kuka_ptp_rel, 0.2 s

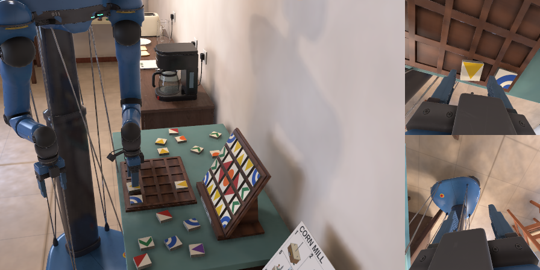R joints 3 -35 141 0 -106 -3, 220 -222 132, 0 0 -100, 0 -100 0, 66. L joints -33 -20 121 0 -101 102, 270 90 68, 0 0 -100, 93 -36 0, 66. Torso joints 779. Base. Camera 1469 -650 1059, -64 60 -49, 67 74 4

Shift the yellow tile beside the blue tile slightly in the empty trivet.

L: PTP_REL {A1 0.04, A2 -0.28, A3 -1.60, A4 0.00, A5 1.88, A6 -0.04}
